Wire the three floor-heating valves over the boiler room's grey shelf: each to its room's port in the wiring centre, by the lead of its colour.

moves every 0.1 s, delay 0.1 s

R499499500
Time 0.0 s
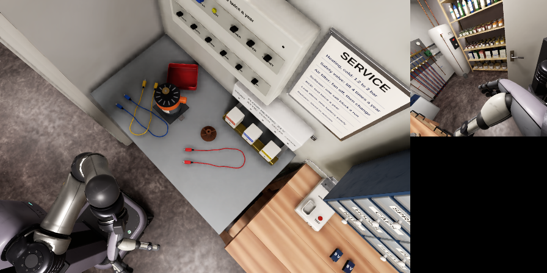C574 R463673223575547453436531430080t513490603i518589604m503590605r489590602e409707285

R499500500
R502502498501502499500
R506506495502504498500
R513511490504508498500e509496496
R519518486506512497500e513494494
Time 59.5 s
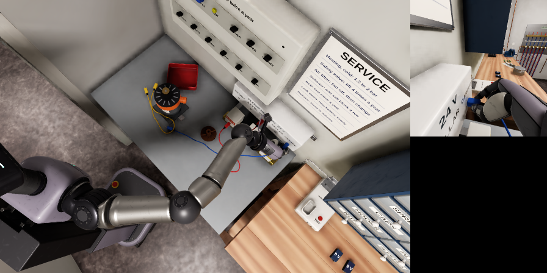C574 R571737309561569539553500415000t510536602i512555606m506538553r492536547e486694255

R499499498t504509497i502485496
R499499498t500501499i500501500
R500499498t500500499i500503500
R500499497t500499499i500504500
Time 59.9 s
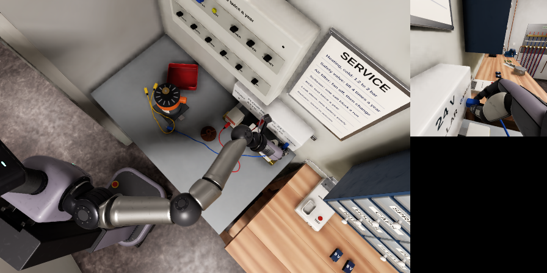C574 R571737308561569539554500416001t509533603i512556606m506538552r492536547e486694253

R496494494t500498500i500504500
R488487490t501489501i500506500m500499503r500499503
R479473494500499499500t503486501i500502499m500499506r500499504
R470460502501497499500t503487501m500499507r500499504
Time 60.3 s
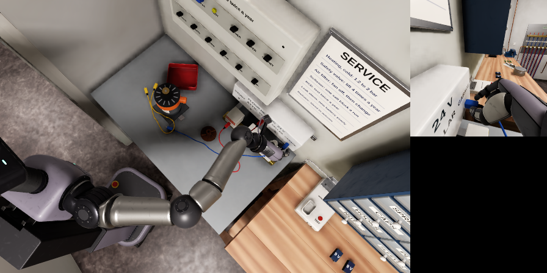C574 R570735306561569539554500416010t510527603i512561606m506537554r492536548e485694248

R466450515502495499500t502494501m500500506r500499505
R466447528502493499500t501499501m500500504r500499504
R464451537502492499500r500499504
R460458542502491499500
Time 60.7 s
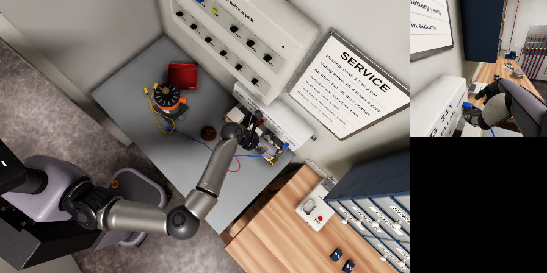C574 R560720311559567544559501419018t512518604i513560605m506536561r492534554e484689245

R451471541503491499500m500500501
R442484538503491499500
R435497532503490500500
R432506528503490500500
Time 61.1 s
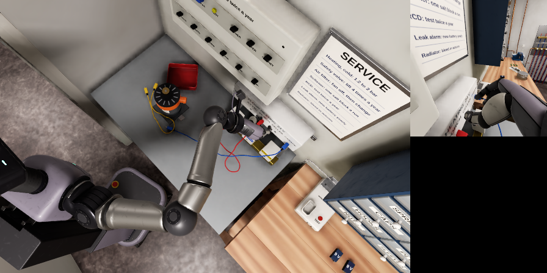C574 R544711324555565552567502426017t512518605i513560605m506536562r492534555e483684248

R431512524503490500500
R431516522503490499500
R431520520503489499500e501501505
R431522518503489500500
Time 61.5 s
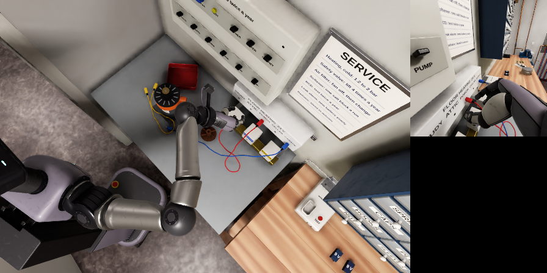C574 R522715333550563560575504434017t512518605i513560605m506536562r492534555e482683248

R431524516503489500500
R432525515503489500500
R432527515502488500500
R432527514502488500500
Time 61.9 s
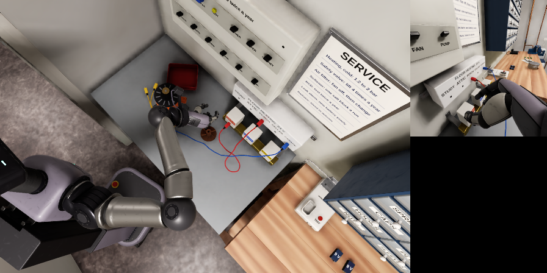C574 R500723338542561568582506443017t512518605i513560605m506536562r492534555e482682253

R432528514502487501500
R432529513502487501500e496498538
R433530513502487501500
R434530514502487500500
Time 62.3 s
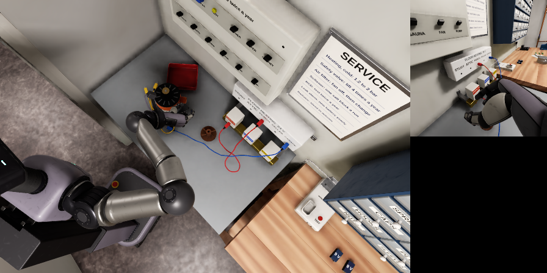C574 R478732343532559574589507455017t512518605i513560605m506536562r492534555e481681265

R434531515501487500500
R434531516501487500500
R434532517500486500500
R436533518500486500500
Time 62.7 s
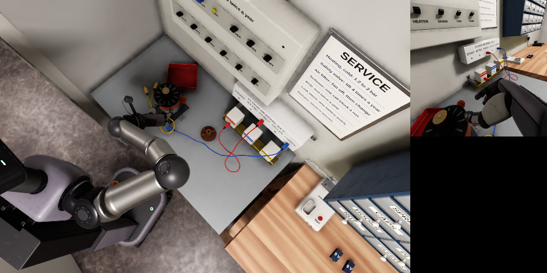C574 R457742348521558579595508469017t512518605i513560605m506536562r492534555e475682284

R437535520500485500500e471522557
R439536521499486499500e467526555
R444539525498486499500e466529549
R449542530498485499500
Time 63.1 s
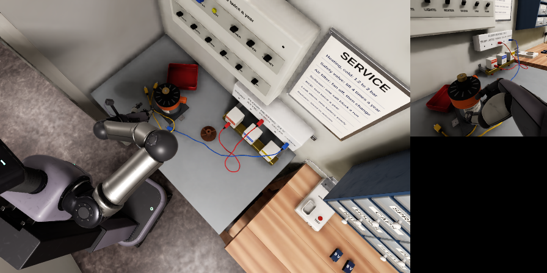C574 R437753355509558581598507484017t512518605i513560605m506536562r492534555e465690303

R469544537498485498500
R493545542497484497500
R513542544497485497500
R523540542496486497500
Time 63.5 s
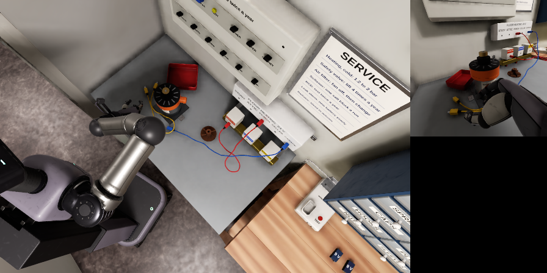C574 R427768367497560580600504500017t512518605i513560605m506536562r492534555e458698311

R522535537496488497500
R516532531497489496500
R509525523498492497500
R504520516499495498500
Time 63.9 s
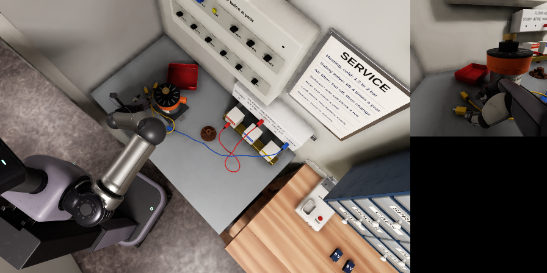C574 R433780379489563576599501513017t512518605i513560605m506536562r492534555e458703312

R501512509499497499500
hold
hold
hold
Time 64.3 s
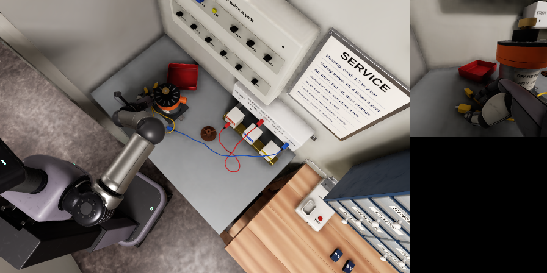C574 R434784382487564575599500517017t512518605i513560605m506536562r492534555e457705313

hold
hold
hold
R500500500
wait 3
R498504505
R496508509t500504500i500497500
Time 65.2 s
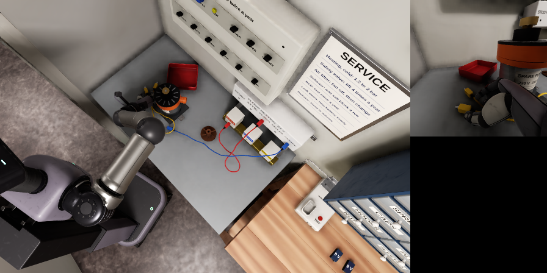C574 R434784382487564575599500517017t512518605i513560605m506536562r492534555e457705313

R496511510
R496510507t501509499i501493499m500500498r500500498
R498506504t500505500i500496500m499500500r500500501
R499504501t500504500i500496500m500500501r500500501
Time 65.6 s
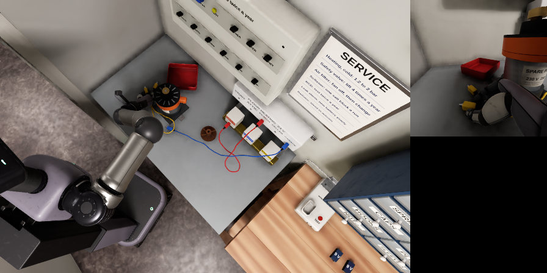C574 R433788385487565575599500517008t513525604i513555605m505536561r492534554e455708314

Rt500502501i500498501r500500501
R499501500t500504500i500496500
Rt500505500i500496500
Rt500506500i501495500
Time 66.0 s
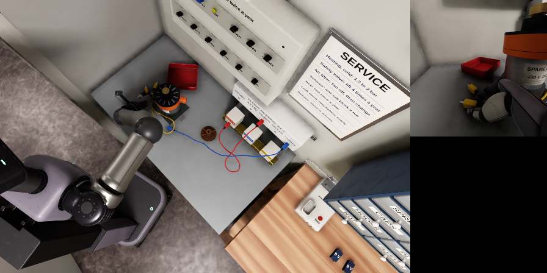C574 R433788385487564575599500517004t513528605i513552605m506536563r492534555e455709314

R499496499t500505499i501496499
R499491499t501512496i502488496m500500498r500500498
R500482498t502519493i503481493m500500497
R500474497t501515495i502486495r500500497
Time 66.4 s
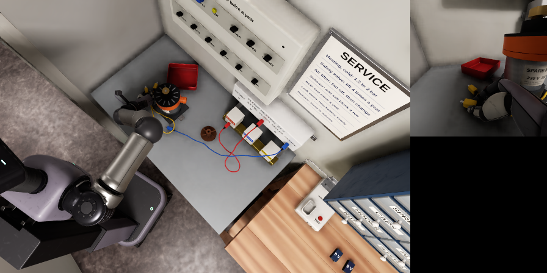C574 R433786385487565575599500517001t513530605i514551605m506536561r492534554e455707314

R500473497t500510497i501490497m500500497
R499478498m500500497r500500498
R499486499r500500498
Rt501510497m500500497r500500498
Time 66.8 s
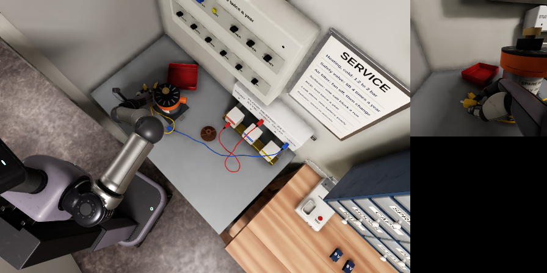C574 R433779384487564575599500517002t512530605i513551606m506537558r492534552e457701313

hold
Rm500500497r500500498
hold
hold
R495496487503501500500m500501499r500501499
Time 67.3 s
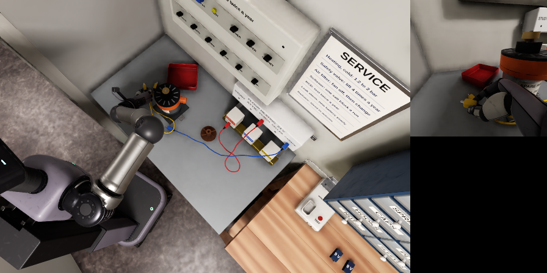C574 R433778384487564575599500517002t512530605i513551606m506537554r492534549e457701312

R492494473505501500500
R495494454508501500500
R501497441511501500500
R511500433513501500500t501511497i502489497r500501499
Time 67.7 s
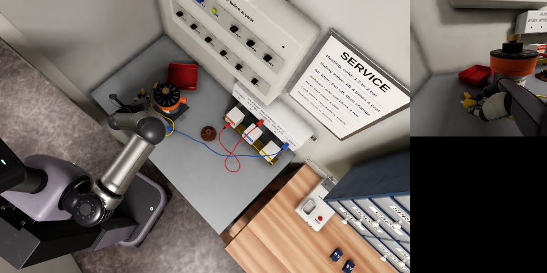C574 R432777373488559580599499516002t513530605i513551606m506538554r492535548e460700310

R518502431513501500500t501513496i502487496
R526502432512501500500t501514495i502486495m500500499
R530502434511501500500t501516494i502484494
R535500436509501500500t502518493i503483493
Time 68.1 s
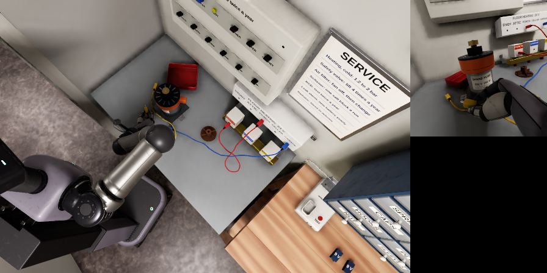C574 R440777351489547587599496515002t512530605i513551606m506538553r492536548e467703304

R538499438508500501500t502519493i504481493
R541497441506500501500
R542497442505500501500r500500499
R543496443503499500500t503514495i494489495
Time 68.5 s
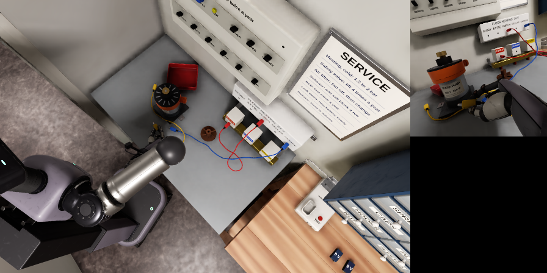C574 R453776331488540591599496514000t508532604i523547605m506538553r492536547e475702294

R543495443502499500500t505507498i491495498
R540492441
R536490438500499500500i498491497r500500501e517481457
R529488435498498500500e516481447
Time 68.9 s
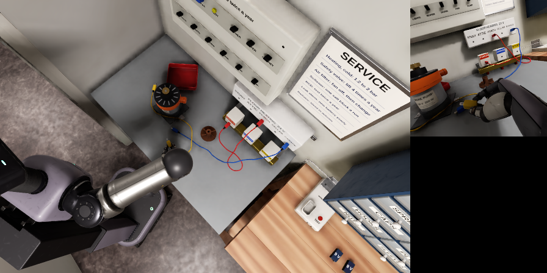C574 R466774312487538591599496516002t510530605i513552606m506538553r492536547e480697283

R522486433497498500500t502510497i502489496e514479439
R515485431496498500500t500510497i501489497e509477443
R509483430496498500500m500500501e504479453
R504482430495497500500t500511497e500480460
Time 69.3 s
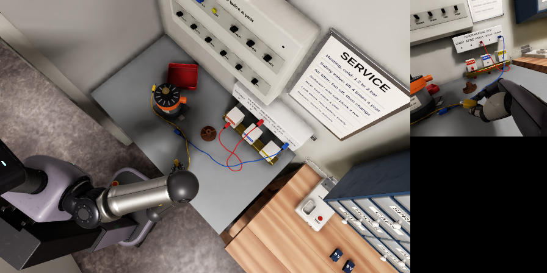C574 R473770290485542590598497518002t509530605i513551606m506538553r492536548e484690265

R501481430495497500500t501512496i502487495e497482462
R498480431494497500500t502514495i503485494r500500499e494482461
R495479431494497500500t503516495i503484494m500500499e493483463
R491479431493497500500t504518494i503483494e491484463
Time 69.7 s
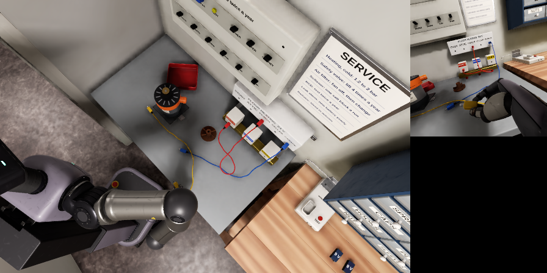C574 R473764268482547586598498522001t506530604i514550606m506538553r492536547e483684253

R489479432493497500500t505519493i502483493e490486464
R488479435493497500500e488485465
R487480440494497500500e490491470
R488484450495498500500i503483493e494497477
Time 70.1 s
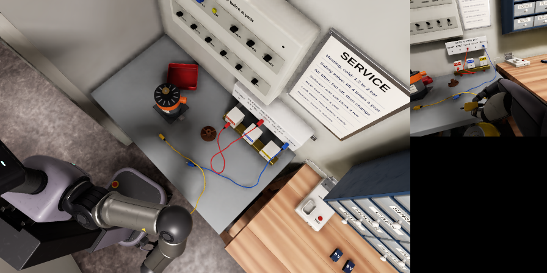C574 R470757246479553582597499525000t503531604i513549605m506537553r492536547e479679242

R490488462e496500483
R494492478498499500500e497501489
Rt508512497i499489496
Rt509507499i497494498
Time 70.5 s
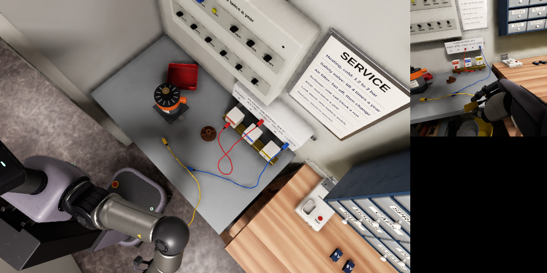C574 R467754236478556580596500527000t503533603i517548605m506537553r492536547e478679237

R499499500
Rm500500501
Ri501490497r500500501
hold
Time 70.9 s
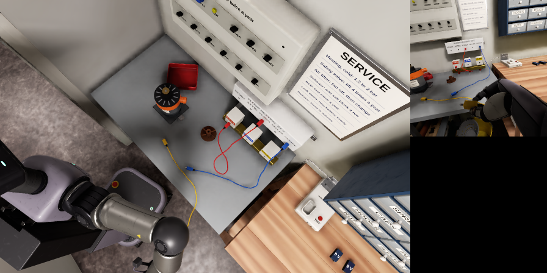C574 R467754236478556580596500527001t508530605i514551606m506537553r492536547e478679237

Rt502509497
hold
hold
hold
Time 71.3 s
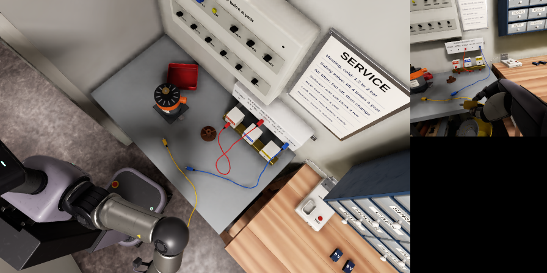C574 R467754236478556580596500527001t507530604i514551606m506537553r492536548e478679237

hold
hold
hold
hold
R509496507500505500500
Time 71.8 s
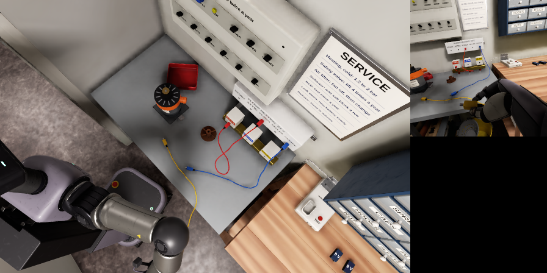C574 R467754236478556580596500527001t507530604i514551606m506537553r492536548e478679237

R519493514499511500500
R534498523499517499500
R544507529498522499500
R551516534499524499500
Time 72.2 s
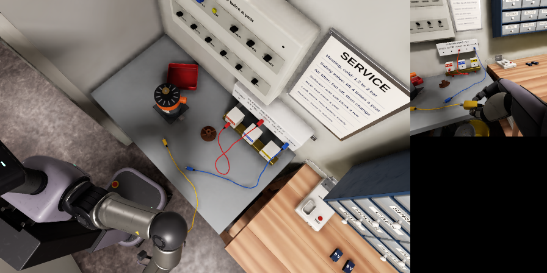C574 R476754241490557582599500512001t507530604i514551606m506537553r492536548e477674242

R553520536499526500500t502512497i501489496
R553520538499526500500t502513496i501487495e496489516
R553519540498527501500t503515495i502485494m500500499r500500499e496490517
R552517542498527500500t504517494i502484494
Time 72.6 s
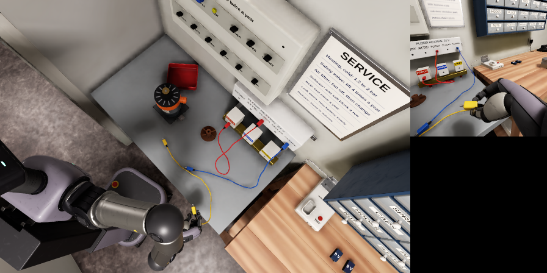C574 R495760253514557581599500484001t505530604i514550606m506537553r492536547e475670247

R552515545498527501500t505518493i502484493
R551512546498526501500t506518493i501483493
R552510547498526501500t508518494
R552509547498526501500t509517494
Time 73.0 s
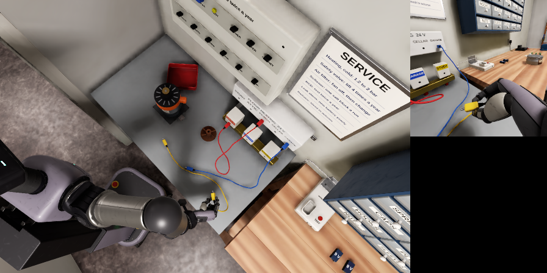C574 R513765267536559572590500456000t502531603i513549605m506537552r492536547e474668250

R553507546499527501500
R553505544499526501500
R552504542499526501500
R549503539499524501500
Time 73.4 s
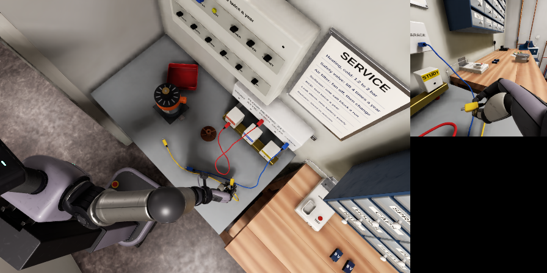C574 R531767280554561558574499432000t502531603i513549605m506537552r492536547e476672259

R545502537500522501500t510517494
R539501533500519501500
R533501529500517501500
R527501524500514501500t510515496i503486495
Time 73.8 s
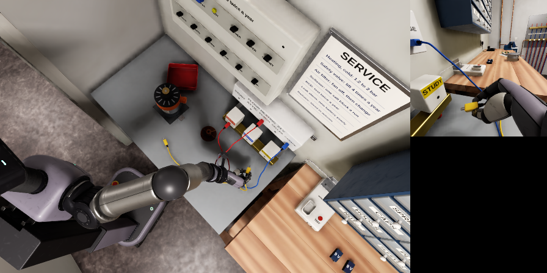C574 R546768291565562544557499418000t503531603i513549605m506537552r492536547e477677272

R522500521500511501500t510510498i502491497
R516499516t509508499i501493498
R511499511t507510498
R506499506t504510497m500500501r500500501
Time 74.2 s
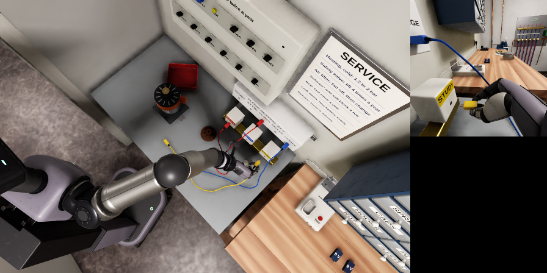C574 R552769297568562538549500413002t508530605i514550606m506537552r492536547e477681278

hold
hold
hold
hold
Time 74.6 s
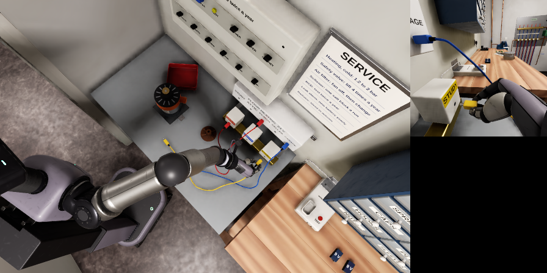C574 R553769297568562538549500413001t508530604i514551606m506537553r492536548e477681279

R501498502499501501500
R502497505498501502500
R504497506498501502500
R503498506
R504498505499500501500
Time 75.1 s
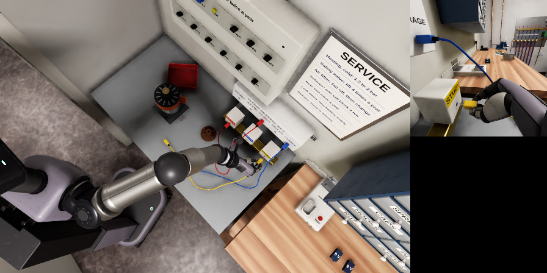C574 R554769299568564536548499412001t508530604i514551606m506537553r492536548e477682280

R503499504
R503499504
R503499504
hold
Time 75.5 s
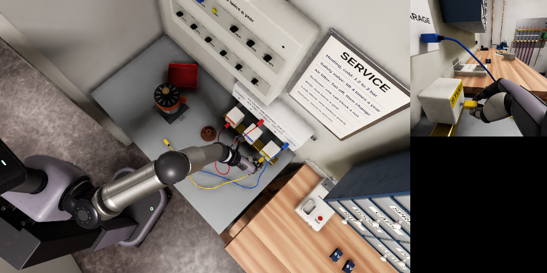C574 R555769300567565536548499412001t507530604i514551606m506537553r492536548e477683280

Rt506511497i501488496
Rt507512497i501487495
Rt507514496i502485494r500500499
Rt507516495i503484494m500500499
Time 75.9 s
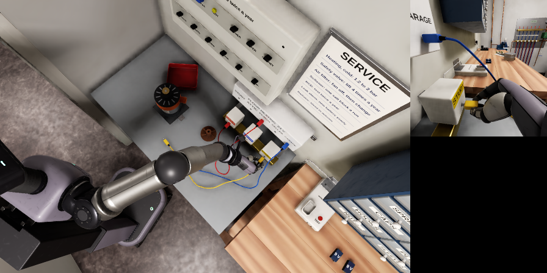C574 R556768300567565536548499412001t507531604i513551606m506537553r492536548e477683280

Rt507518494i503482493
R501499503t508522491i504478490
Rt508523490i504477489
R501500504
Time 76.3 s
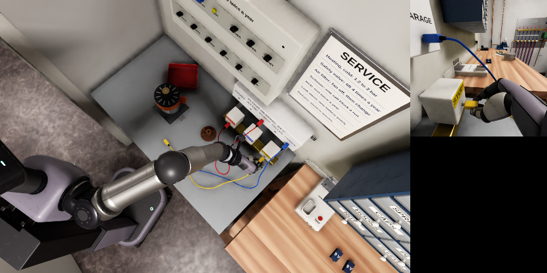C574 R556768300567565536548499412000t506531604i513551606m506537552r492536547e477683281

R502500505
hold
hold
hold
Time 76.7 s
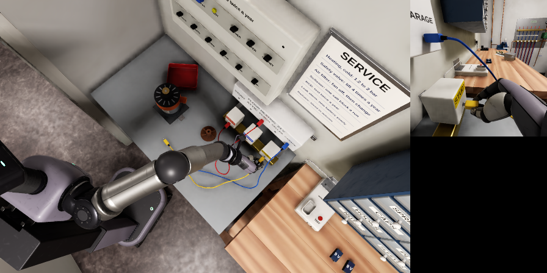C574 R556769301567565535547499412000t506532603i513551606m506537552r492536547e477683281

R500499502t509521492
R499499500t507516495i503483494
R499499499t502505499i501494499
Rt500499500i500501500
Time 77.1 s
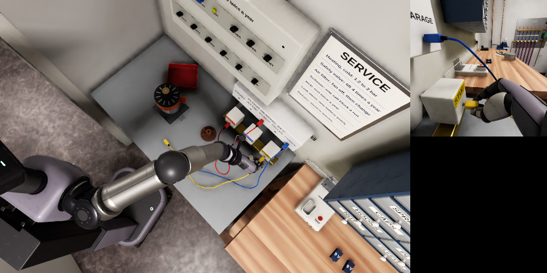C574 R556768301567565536548499412001t506531604i513551606m506537552r492536547e477683281

Rt500498500i500502500
Rt500497499i499503499
Rt501497500i500504500
R499499500t504491500i500506499m500499504r500499504
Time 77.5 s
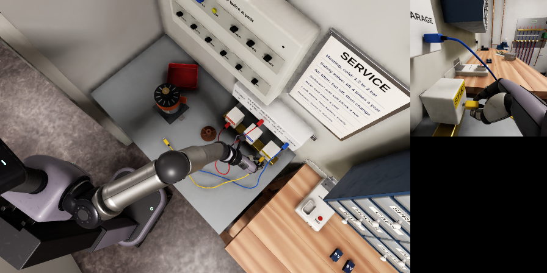C574 R556769301567565536548499412005t506528603i513555606m506537552r492536547e477683281

Rt505493501i500503500m500499505r500498505
Rt505495501m499500505r500498506
Rm499500505r500499505
Rt502499500m500500503
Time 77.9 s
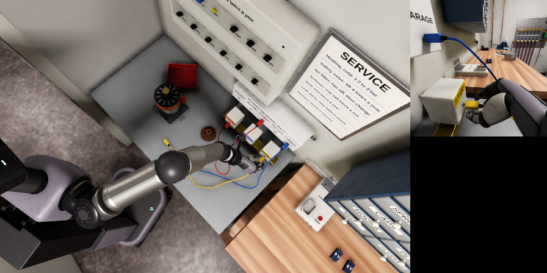C574 R556769301567565536548499412013t511521605i513558606m505537558r492534553e477683281

R499499499501497498500m500500502r500500502
R499500498502493496500t501500500m500500502
R499501497503490495500r500500501
R498502497504489495500m500500502
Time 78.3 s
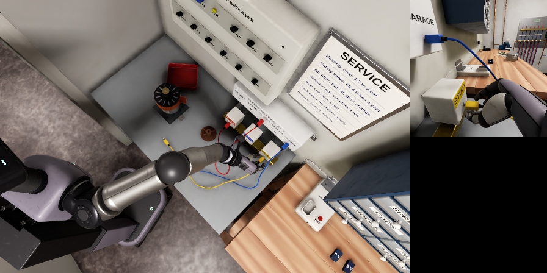C574 R556769300567562540553499415013t512521605i513558606m505536561r492534555e478683279

R498501497504489495500
R498501498504489495500
R499500498504490496500
R498500499504492497500
